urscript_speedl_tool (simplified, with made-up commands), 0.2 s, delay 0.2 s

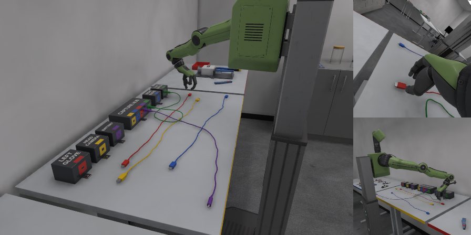R 77 458 1474, 3 100 -3, 82 -4 -57, 29, tips 15 25 125, 23 68 125, 6 69 125, -10 40 66. Base. Camera 517, 0 41 91, 100 1 0

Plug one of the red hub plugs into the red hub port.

speedl(in_tool([-0.008, 0.004, 0.104, 0.06, 0.08, -0.19]), a=5)
rq_move(179)
set_thumb([0.000, 0.000, 0.000])
set_index([0.000, 0.000, 0.000])
set_middle([0.000, 0.000, 0.000])
set_ring([0.000, 0.000, 0.000])
set_base([0.000, 0.000, 0.00])
